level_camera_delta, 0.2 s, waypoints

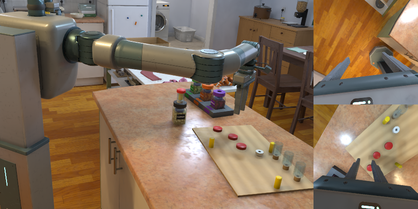R 385 549 1303, 0 100 0, -59 0 -81, 44. L -560 362 1777, 0 100 0, 91 0 -41, 128. Base. Camera 668, 2 39 92, 100 -5 0

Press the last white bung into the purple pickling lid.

R518517431500497500500 L500500500 B500500500
